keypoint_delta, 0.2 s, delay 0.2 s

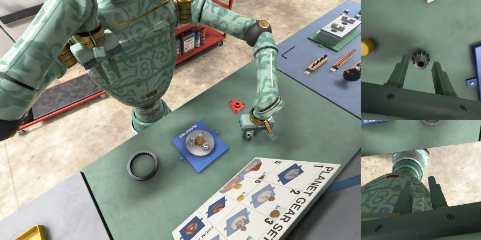R -227 366 402, 0 100 0, -73 0 -69, 27. L 259 653 348, 1 100 1, -100 1 -5, 42. Base. Camera 690, -4 84 55, 100 4 0

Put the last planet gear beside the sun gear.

R500500500 L500504500501500499501500499
